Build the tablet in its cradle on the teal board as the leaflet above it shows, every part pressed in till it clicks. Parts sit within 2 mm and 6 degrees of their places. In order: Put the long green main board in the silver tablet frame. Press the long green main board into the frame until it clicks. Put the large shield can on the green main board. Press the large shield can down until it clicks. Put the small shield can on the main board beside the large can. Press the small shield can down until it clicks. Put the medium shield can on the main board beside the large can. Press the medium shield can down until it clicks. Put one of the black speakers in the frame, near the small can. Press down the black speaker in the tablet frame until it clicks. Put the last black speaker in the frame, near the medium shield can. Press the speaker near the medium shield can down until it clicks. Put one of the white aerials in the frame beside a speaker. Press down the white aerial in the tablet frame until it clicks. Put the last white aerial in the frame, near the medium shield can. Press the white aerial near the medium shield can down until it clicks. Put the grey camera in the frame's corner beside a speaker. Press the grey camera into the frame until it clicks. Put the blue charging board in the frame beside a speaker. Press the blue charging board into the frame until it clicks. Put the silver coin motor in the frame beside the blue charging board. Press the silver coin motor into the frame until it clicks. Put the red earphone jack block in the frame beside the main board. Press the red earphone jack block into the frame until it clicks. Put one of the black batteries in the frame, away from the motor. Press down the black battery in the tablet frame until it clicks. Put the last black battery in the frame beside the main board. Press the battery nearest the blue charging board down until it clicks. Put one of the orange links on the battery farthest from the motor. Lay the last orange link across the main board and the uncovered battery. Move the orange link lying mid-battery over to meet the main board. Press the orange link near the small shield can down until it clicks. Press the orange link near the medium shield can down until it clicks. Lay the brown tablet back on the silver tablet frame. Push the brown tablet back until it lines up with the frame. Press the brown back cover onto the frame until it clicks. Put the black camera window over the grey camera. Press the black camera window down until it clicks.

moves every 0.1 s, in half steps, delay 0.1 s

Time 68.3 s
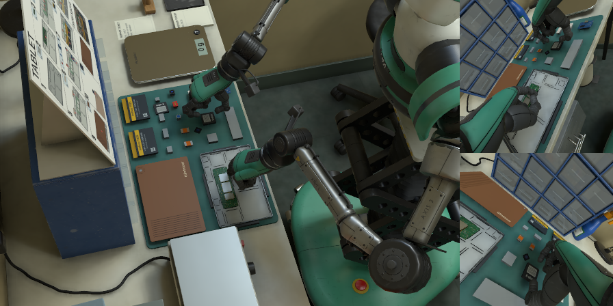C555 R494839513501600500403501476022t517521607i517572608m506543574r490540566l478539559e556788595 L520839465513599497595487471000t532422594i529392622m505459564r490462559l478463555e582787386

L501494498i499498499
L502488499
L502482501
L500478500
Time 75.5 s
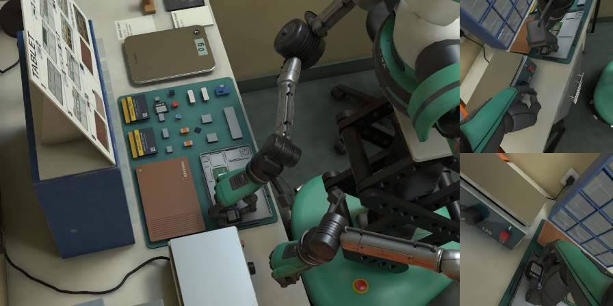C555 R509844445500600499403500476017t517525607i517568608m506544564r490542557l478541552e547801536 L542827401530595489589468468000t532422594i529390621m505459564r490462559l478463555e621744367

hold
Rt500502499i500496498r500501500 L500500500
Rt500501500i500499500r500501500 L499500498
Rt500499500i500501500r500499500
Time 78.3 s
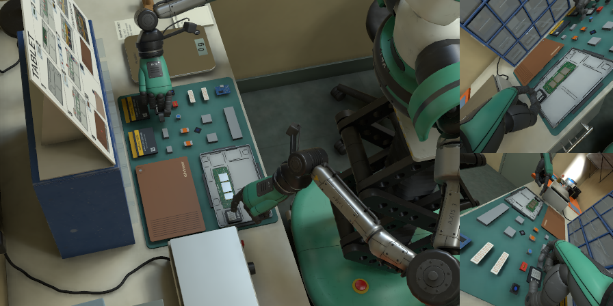C555 R466841522501600499521499402025t516520607i516574608m506544574r490540566l479540559e534778572 L524833442513599501599487506000t532422594i529390621m505459564r490462559l478463555e594776375

hold
R500500500500500500500
hold
hold
R500512500 L502514499
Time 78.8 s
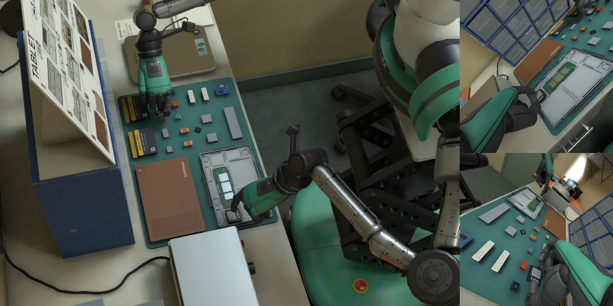C555 R466841523501600499521499402025t516520607i516574608m506544574r490540566l479540559e534778572 L524833442513599501599487506000t532422594i529390621m505459564r490462559l478463555e594776375

R501524498 L502526499
R501524498 L502528501
R500514500 L502518501
L502510501
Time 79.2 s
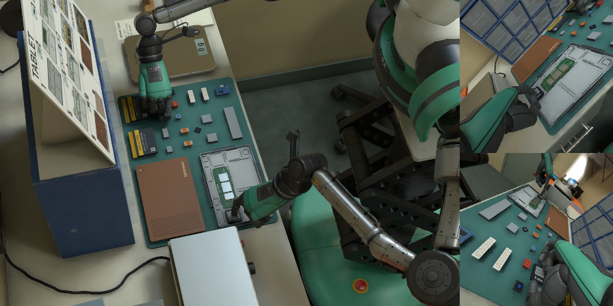C555 R466846523501600499521499402025t516520607i516574608m506544574r490540566l479540559e533779570 L524838441513599501599487506000t532422594i528390621m505459564r490462559l478463555e595778375

L502506501501500498500i500500501
hold
Li501501501
Rt501504500i501497500
Rt501506500i501495500 L500514500
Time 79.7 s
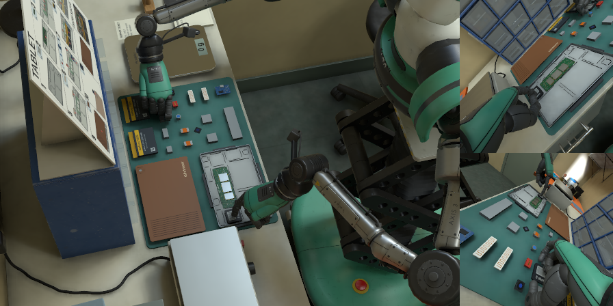C555 R466846523501600499521499402024t516520607i516574608m506544574r490540566l479540559e534779570 L524838442512599501599488506000t532422594i528390622m505459564r490462559l478463555e596778375

Ri501495500 L502522501
Ri500495500 L504530499
R499500498i500495500 L504536499i502500500
Rt500498499i500499499 L502536499
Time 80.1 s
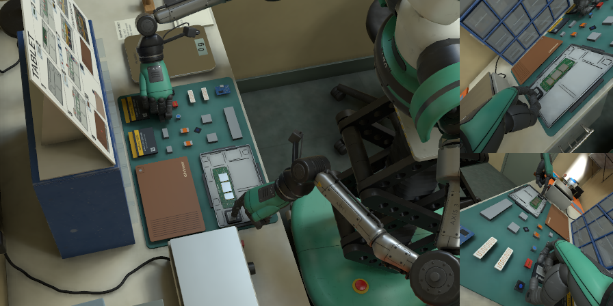C555 R467845523501600499521499402017t517525607i517569608m506544574r490540566l479540559e534779570 L524839442509600501599491506000t532422594i527390622m505459564r490462559l478463555e597778375

Rt500501498i501497498m500500498r500500498l500500499 L503530497i503500500
Rm500500497r500500497l500500497 L501514496i504500500
Rt500504499i500496499m500500497 L499498498
R499500502m500500497r500500497l501500498 L498496499i503501500
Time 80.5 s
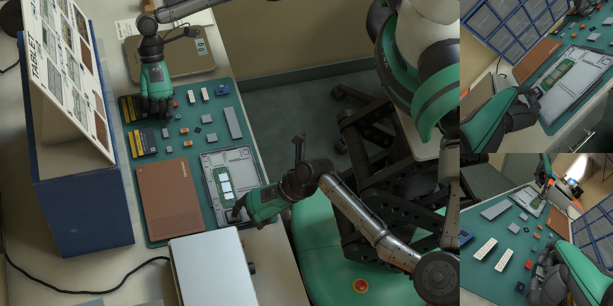C555 R467845522501600499521499402017t517524606i517568607m506544571r490540563l479540557e534780570 L524839441510600501599490506000t532422594i529390621m505459564r490462559l478463555e597778375

R505500504m500500497r500500497l501501498 L498498501i502501500
R510502503m500500497l500501498
R510502501i501495498m500500497r500500497l500500498
R506502502m500500497l500500498
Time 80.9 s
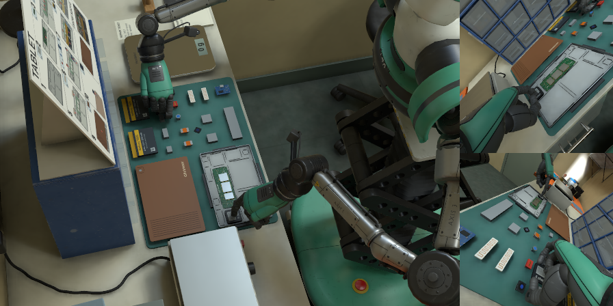C555 R468845523501600499521499402017t517525606i517568608m506544568r490540561l479541555e535780573 L524838441513599501599487506000t532422594i530390621m505459564r490462559l478463555e595778375

hold
Rm500501498r500501498l500501498 Li500501501
hold
Rt500502499i500496499 L502500501
Rt500501500i500499500m500499501r500500501l500500501 L500490500i499501500
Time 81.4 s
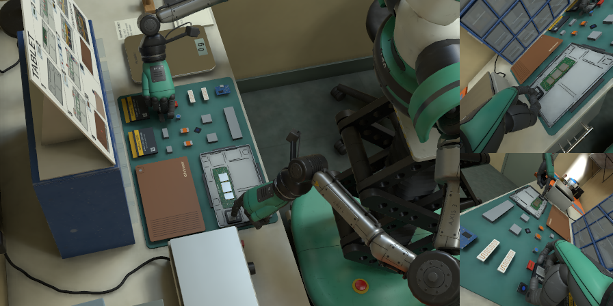C555 R468845523501600499521499402017t517525606i517568608m506545565r490541558l478541552e535780573 L524838441513599501599487506000t532422594i530390621m505459564r490462559l478463555e595778375

Rt500499500i500501500r500499501l500499501 L500476500
Rt500498500 L503468497500510494500
Rt500497500i500502500 L508468492499522489500i500499500
R496500499t500497500i500503500 L517472492499528487500i500499500
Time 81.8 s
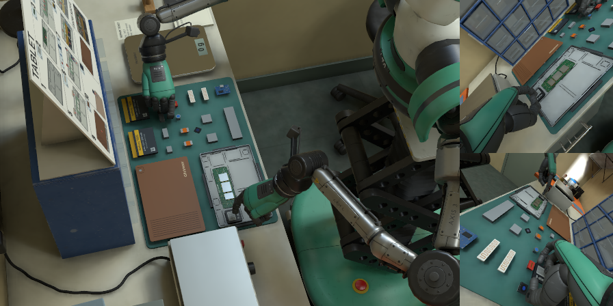C555 R468846523501600499521499402019t517523606i517570608m506544565r490540559l478540553e535780573 L525833441517599499598483498000t532422594i529391621m505459564r490462559l478463555e595775374

R493500496i500503500 L522478496500528485500
R491500495 L526482497500526485500
R493500496m500500504r500500502l501499502 L523484498499526487500
Rm500500505l501499504 L518488497497528487500
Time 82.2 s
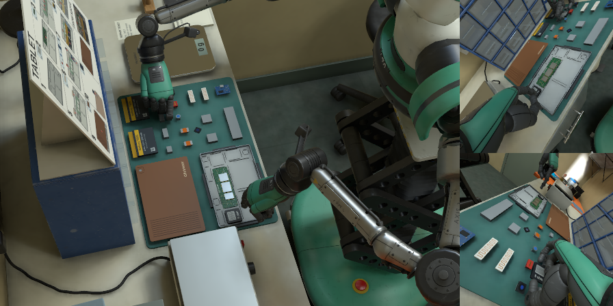C555 R467846522501600499521499402022t517521606i517572608m506544566r490540559l478540553e534780570 L531828440526596494594473479000t532422594i529390621m505459564r490462559l478463555e596771372

R498500499m500500505 L512492495497526489500
Rm500500504r500500502l500500503 L505494497498516493500
Rr500500502
Rr500500502l500500502
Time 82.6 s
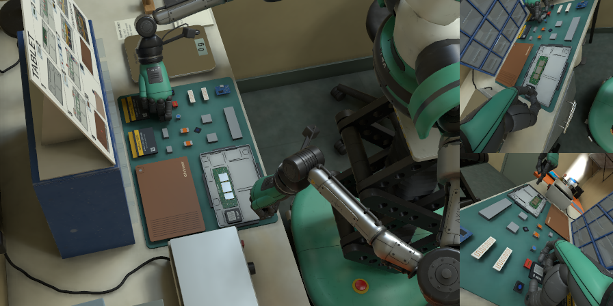C555 R466846522501600499521499402022t517521606i517572608m506543572r490540562l479539557e534780570 L532827439530595489589468468000t532422594i529390621m505459564r490462559l478463555e596770372

Ri499501500r500500502
Rt500503500i500497500m500500502r500500503l500500502
Rt500505500i500495500
Rm500500501
Ri501495500
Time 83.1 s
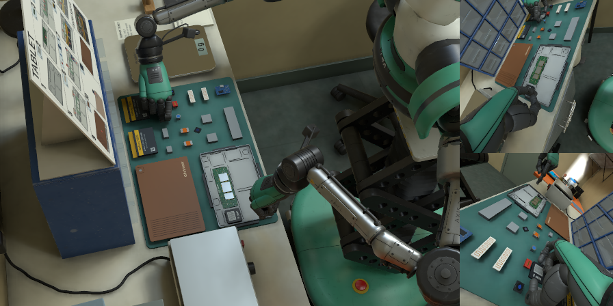C555 R466846522501600499521499402018t517524606i517569608m506543574r490540565l478539560e534780570 L532827439530595489589468468000t532422594i529390621m505459564r490462559l478463555e595770372

Rt500499499i500499499
Rt500502499i500497499m500500497r500501498l501500498
Ri500497498r500500497
R500494500t501504499i501496499m500500497l501500497
R500488500m500500497r500500497
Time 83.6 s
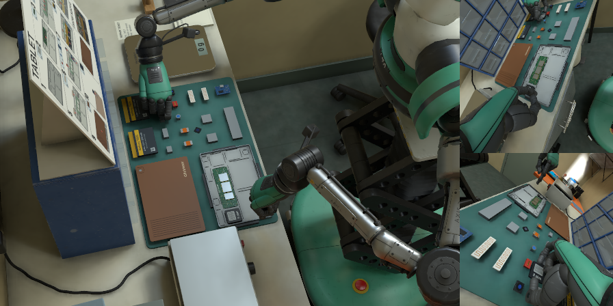C555 R466845522501600499521499402017t517524606i517568607m506543571r490540563l479539558e534779570 L532827439530595489589468468000t532422594i529390621m505459564r490462559l478463555e595770372

R500476500t500503499m500500497r500500497l500500498
R500468500m500500497r500500497l500500498
R500476500
Rm500500497r500501498l500501498
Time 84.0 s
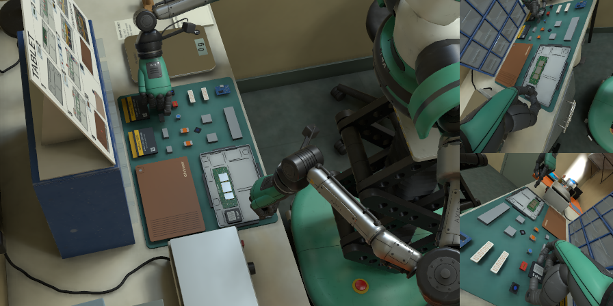C555 R466840522501600499521499402017t517525607i518568608m506543568r491540560l479539555e534778572 L532827439530595489589468468000t532422594i529390621m505459564r490462559l478463555e595770372

hold
hold
R515494481500514500500m500501498r499501499l500501498e512502530
R531488463502532501500 Le497494497
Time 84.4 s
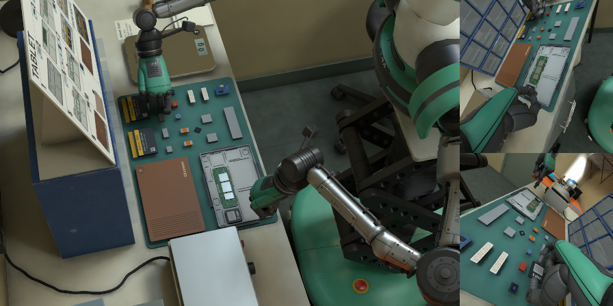C555 R468840519501600500514500401017t517525607i518568608m506544565r490541558l478541553e535778575 L532827439530595489589468468000t532422594i529390621m505459564r490462559l478463555e595770372

R543490450502550501500
R549494443500564500500
R551498442498568499500
R552500440498568499500
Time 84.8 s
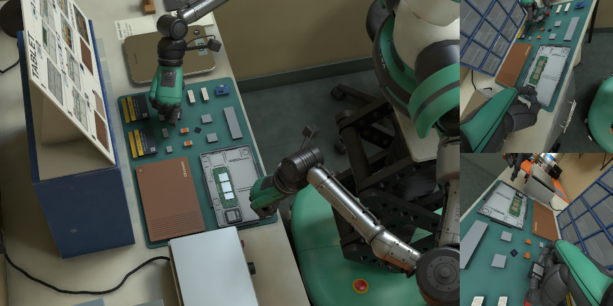C555 R478839508501600501469501405017t517525607i518568608m506545564r490542558l478541552e542780587 L532827439530595489589468468000t532422594i529390621m505459564r490462559l478463555e595769372

R552500440500568500500
R552500438500568500500
R550502439500570500500
R550504439499570502500
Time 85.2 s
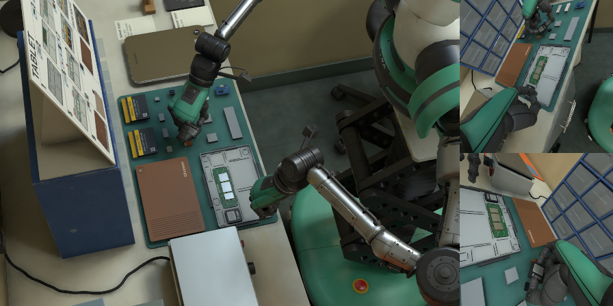C555 R489839495501600500428501431017t517525607i518568608m506545564r490542558l478541552e545784588 L532827439530595489589468468000t532422594i529390621m505459564r490462559l478463555e595769372

R549508441499570502500
R547510442500568500500
R537514454500558500500
R527516468502544501500
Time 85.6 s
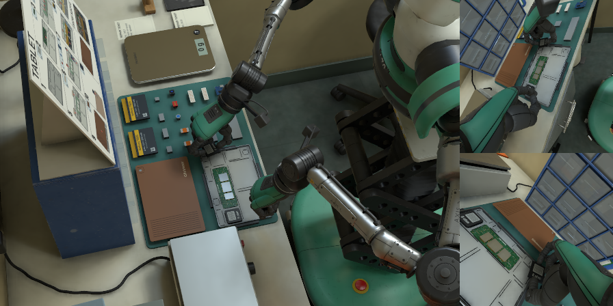C555 R498841484501600499405500469017t517525607i518568608m506544564r490542558l478541552e547795575 L532827439530595489589468468000t532422594i529390621m505459564r490462559l478463555e595769372

R517512484502524501500
hold
hold
hold
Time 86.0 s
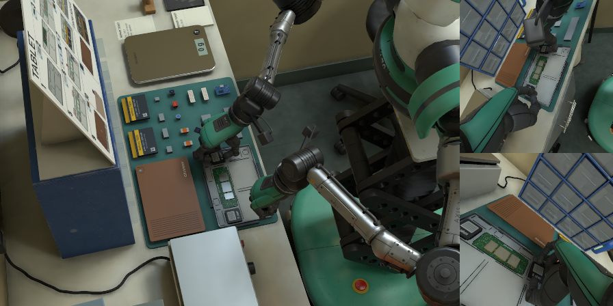C555 R500842482500600499403500476017t517525607i518568608m506545564r490542558l478541552e547798571 L532827439530595489589468468000t532422594i529390621m505459564r490462559l478463555e595769372

R500506500
R499510502
R499510502
R500506500
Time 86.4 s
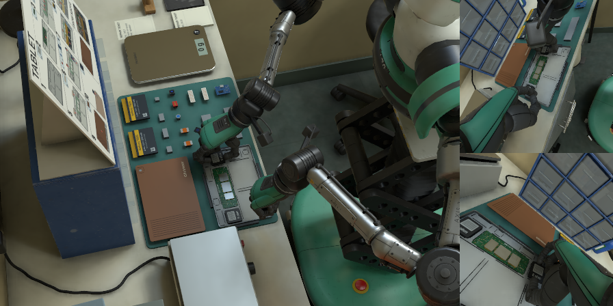C555 R500844483500600500403500476017t517524607i518568608m506545564r490542558l478541552e548798571 L532827439530595489589468468000t532422594i529390621m505459564r490462559l478463555e595769372

hold
R500500500
hold
hold
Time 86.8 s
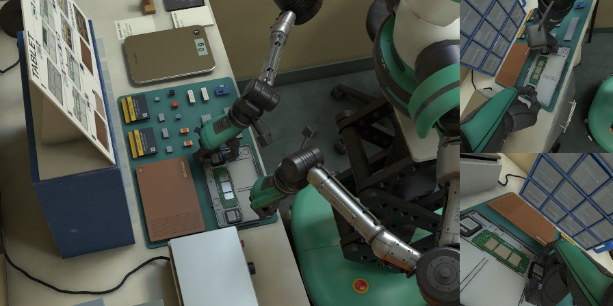C555 R500844483500600499403500476017t517525607i518568608m506545564r490542558l478541552e548798571 L532827439530595489589468468000t532422594i529390621m505459564r490462559l478463555e595769372

R500500500502508501500
R501500498500516500500
R501500498500512500500
hold
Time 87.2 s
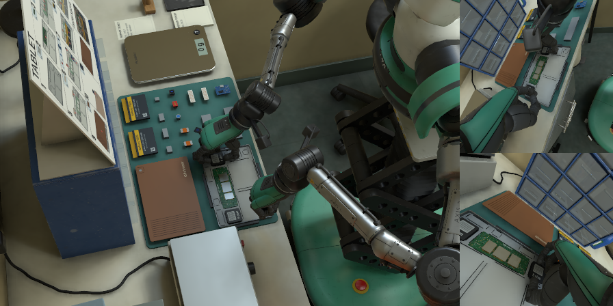C555 R500844482500600500401500483017t517525607i518568608m506545564r490542558l478541552e548799570 L532827439530595489589468468000t532422594i529390621m505459564r490462559l478463555e595769372

hold
Ri500497499
Rt500501500i500499500 L502500501500498500500
Rt500499500i500501500
R500498500t500498500
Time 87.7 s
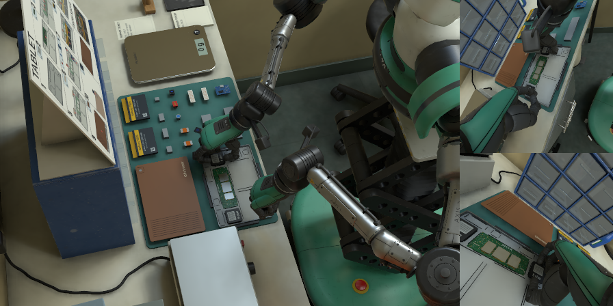C555 R500844482500600500401500483017t517524607i517568608m506545564r490542558l478541552e548799569 L532827439530595489589468469000t532422594i529390621m505459564r490462559l478463555e595769372

R500488500t500497500i500502500
R498478506t500497500i500504500m500500502r500500501l500500501 L496500505
R489474534m500499505r500499504e496480530 L487500525501500502500
R478478566501498498500i499502500m500499507l501497503 L474502551502498507500
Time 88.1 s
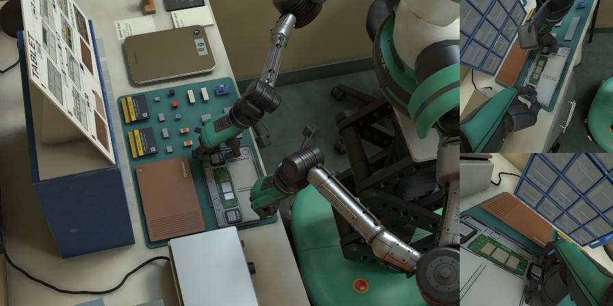C555 R499841485500600500401500483022t517521607i517572608m506544566r490541559l478541553e547798572 L531827441530595490590469469000t532422594i529390621m505459564r490462559l478463555e593771373

R469484591501496498500m500500506r500500504l501498504 L464504569503496511500
R464490602500494500500m500500505r500501503l500499503 L460506576503496511500
R463492604r500500502l500500502 L460506576504498509500
R463492604500496500500m500500502r500500502l500500502e524452577 L460506576503498511500
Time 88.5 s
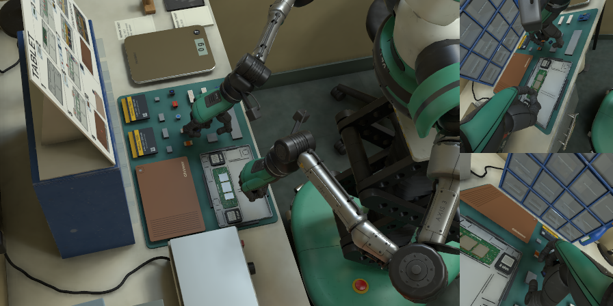C555 R491838506500600500402500480022t517521607i516573608m506543573r490541564l478539557e552790589 L523829457523597493592476470000t532422594i529390621m505459564r490462559l478463555e582780381

R465496604501496498500e526448571 L460508576503496511500
R464498602500496500500r500500502l501500502e528452564 L460512576503496511500
R470506585500496500500r500499501 L468518562503498511500
R479508563 L478520544501498511500
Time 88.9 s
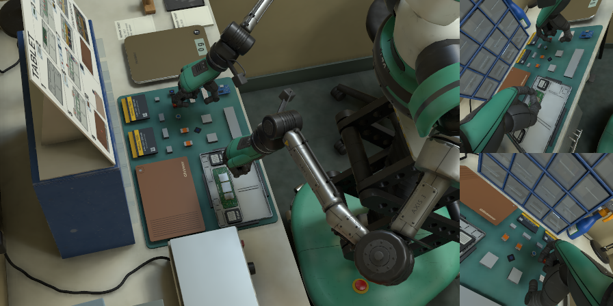C555 R485838525500600500403500477023t517521607i516573608m506544574r490541566l479539559e557781602 L515831471517598495594482472000t532422594i529390621m505459564r490462559l478463555e572787393

R489504532500498500500 L488512520502498507500
R497502512 L498504506
hold
hold
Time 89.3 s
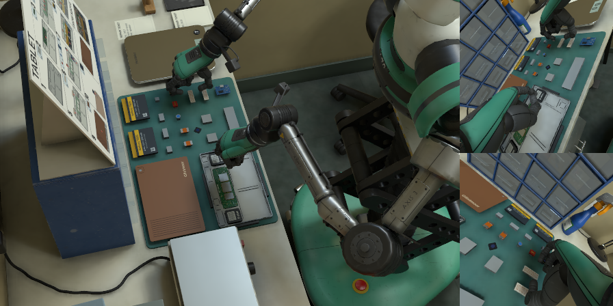C555 R483839531501600500403501476023t517521607i516573608m506544574r490540566l479539559e559779604 L513833475514599496595486472000t532422594i529390621m505459564r490462559l478463555e571788395

R501504498t500503500i500497500 L500514500
R501510498t501509500i501495500 L499526502
R500512500t501510500i501495500 L501526502
R500508500i501495500 L500518500
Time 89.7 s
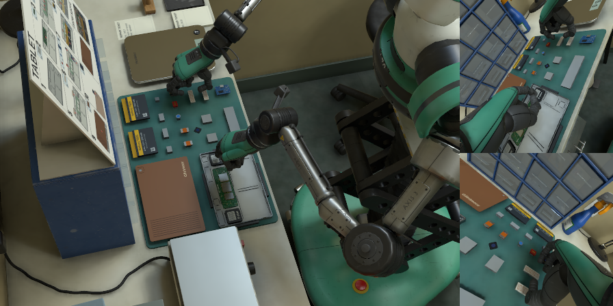C555 R483841531501600500403501476013t517528607i517568608m506544574r490540566l479539559e559780603 L513837475514599496595486472000t532422594i529390621m505459564r490462559l478463555e572790395

R500508500t500499500i501495500 L501510498
R500510500t500498500i500495500
R500512500t500499500i500497500
R500510500t500503500 L500504500i499501500
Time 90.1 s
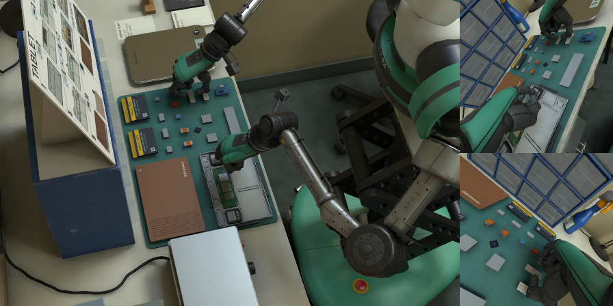C555 R483842531500600500403501476010t518528607i518563608m506544574r490540566l479539559e559781603 L513838475513599497595487472000t532422594i529390621m505459564r490462559l478463555e573790395

R500506500t500502499i500497499m500500499
Rt500502500i500500499m500500501
Rt500501500
Ri500501500m500500501
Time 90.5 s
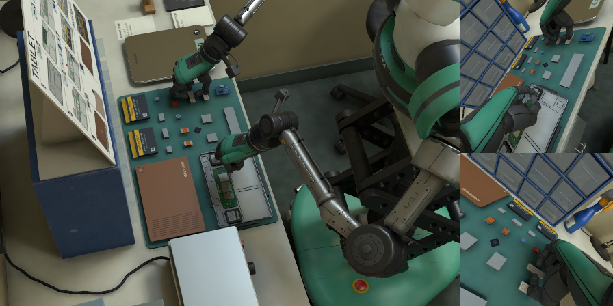C555 R483844531501600500403501476007t518532607i518563607m506543575r490540566l479539559e559781603 L513838475513599497595487472000t532422594i529390621m505459564r490462559l478463555e573790395

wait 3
R500500500t500505500i500495501 L501512498
L502522499
Ri501495500 L503530497
Ri501494500 L504536495i500501501e499502502
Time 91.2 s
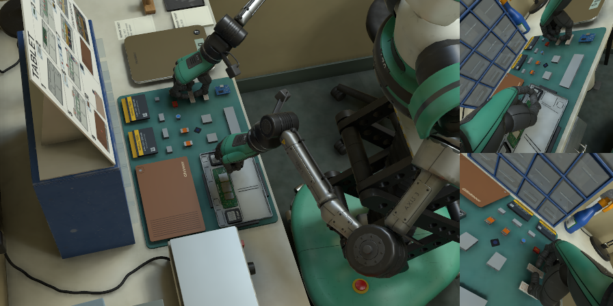C555 R483843531500600500403500476001t518536607i518559609m506543575r490540566l479539559e559781603 L513839475510599498595490472000t532422594i528390621m505459564r490462559l478463555e574791395

Rt500498499i500498499 L504534495
Rt500501497i500496497m500500497r500500498l500501499 L502530494
Rr500500497l500500497 L499514496
Rt501505498i501496498m500500497r500500497 L499498498
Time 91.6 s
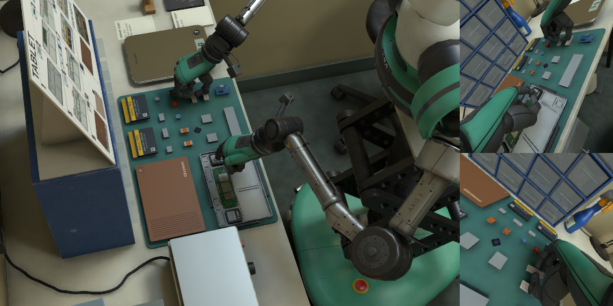C555 R483843530500600500403500476002t517534606i518557608m506544573r490540565l479539558e559781603 L513839475508600499596492472000t532422594i528390621m505459564r490462559l478463555e574790394

R496496501m500500497r500500497l501500498 L496496499i500502501
R498490499t501504499m500500497r500500497l501501498 L498498499
R500480500t500504498m500500497l501501498
R502476501m500500497r500500497l500500498
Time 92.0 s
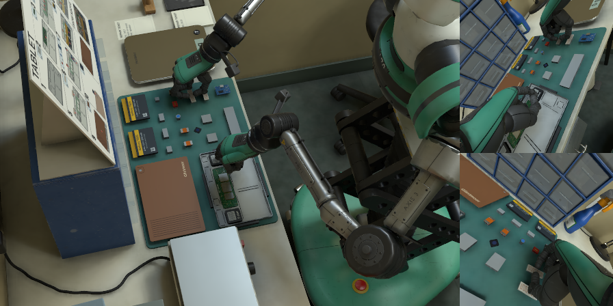C555 R483842531501600500403501476001t518534606i519557608m506544569r490540561l479540555e559780603 L513838475512599497595488472000t532422594i529391622m505459564r490462559l478463555e572790395

R500482500 Li500500499
Rm500500497r500501498l500501498 Li500500499
L501502498
Li499501501
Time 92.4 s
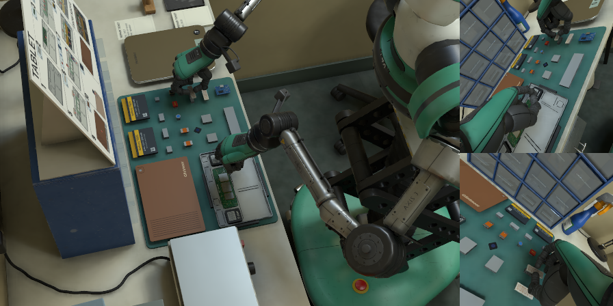C555 R483839531501600500403501476001t518534606i519557608m506544565r490541558l479541553e559779603 L513838475513599497595487472000t532422594i529390621m505459564r490462559l478463555e572789395

R502500494m500501499r500501499 L501498498i499502501
R507496469 L501488498i499502501
R513490439 L502476494
R519490416 L514470473499500498500i500499500
